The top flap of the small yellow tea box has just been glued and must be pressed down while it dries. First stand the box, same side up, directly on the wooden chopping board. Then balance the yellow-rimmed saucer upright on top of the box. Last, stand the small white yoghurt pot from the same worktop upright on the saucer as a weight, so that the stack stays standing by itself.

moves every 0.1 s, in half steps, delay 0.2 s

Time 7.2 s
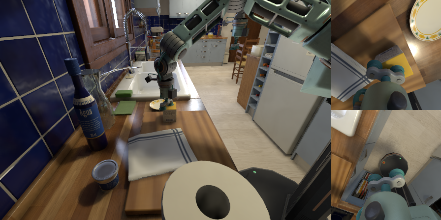C530 R591531458501600499570500571040e659452476 L498581393500600500570500571000e556478399

hold
L500500500
L500490500
L499478504
L495466524
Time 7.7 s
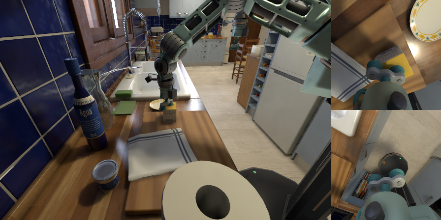C530 R591531458501600499570500571040e659452476 L498581394500600500570500571040e557478399

L490460549
L488470573
L484484591
L480492598
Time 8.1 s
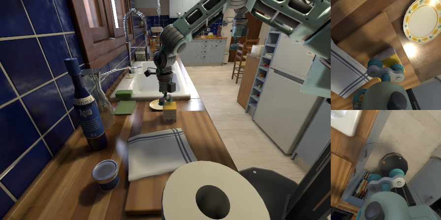C530 R591531458501600499570500571040e659452476 L497575399500600500570500571040e559475399

L479500598
L481516594
L483532586
L487554565
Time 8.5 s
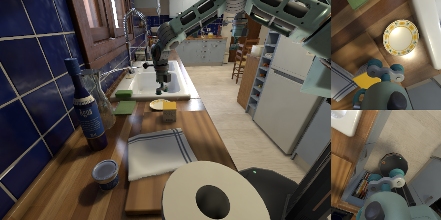C530 R591531458501600499570500571040e659452476 L493573420500600500570500571040e558480402

L492570541
L496562520
L499544504
L502524498
